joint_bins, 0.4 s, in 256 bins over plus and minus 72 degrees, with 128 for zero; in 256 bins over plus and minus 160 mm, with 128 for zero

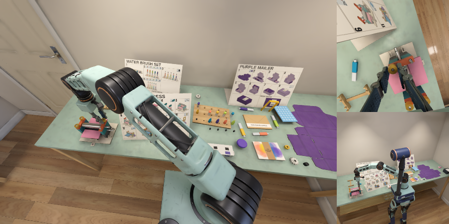R joints -57 63 7 53 -7 64 160, 365 577 137, 0 1 -100, -99 13 0, 25. Torso joints 428. Base. Head 6 53. Camera -7 143 755, 60 6 -80, 11 -99 0

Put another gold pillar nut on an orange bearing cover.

134 129 143 127 113 130 45 74 128 128 128 128 128 128
